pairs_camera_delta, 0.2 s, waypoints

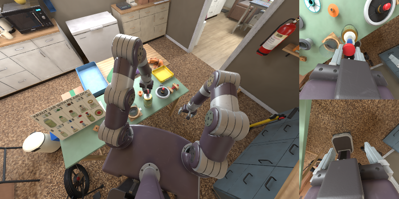R 305 125 847, 0 50 87, 97 23 -13, 94. L -21 -69 810, 1 46 89, 98 18 -11, 39. Base. Camera 935, 0 -50 -87

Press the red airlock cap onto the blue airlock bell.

R: position x=+0 y=+0 z=+0 | L: position x=+0 y=+0 z=+2 grip=-10
